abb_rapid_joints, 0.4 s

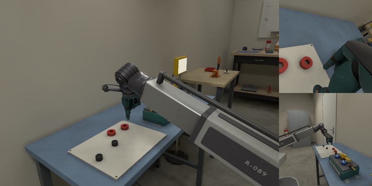R joints -19 110 174 -29 -86 49, 730 150 914, 0 -1 -100, 83 -56 1, 19, tips 15 21 122, 15 74 123, 6 36 87, -9 31 78, -18 32 70. Torso joints 390. Base. Camera 53 509 1255, 81 -50 -31, -53 -85 -2
MoveAbsJ [-19.1,110.0,173.7,-29.3,-86.4,48.9], vmax, fine, tool0;
g_MoveTo 18.9;
Set_thumb [15.4,21.1,122.2];
Set_index [15.3,74.0,123.3];
Set_middle [6.2,36.0,87.1];
Set_ring [-8.6,31.3,78.2];
Set_little [-18.1,32.4,70.2];
Set_torso [389.9];
Set_base [0.0,0.0,0.0];

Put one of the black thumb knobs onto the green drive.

MoveAbsJ [-25.2,107.6,150.0,-27.0,-82.2,46.3], vmax, fine, tool0;
g_MoveTo 18.8;
Set_thumb [15.2,21.4,122.1];
Set_index [15.2,74.3,123.3];
Set_middle [6.1,35.5,86.4];
Set_ring [-8.6,31.1,77.5];
Set_little [-17.9,32.7,71.0];
Set_base [-0.2,0.1,0.0];
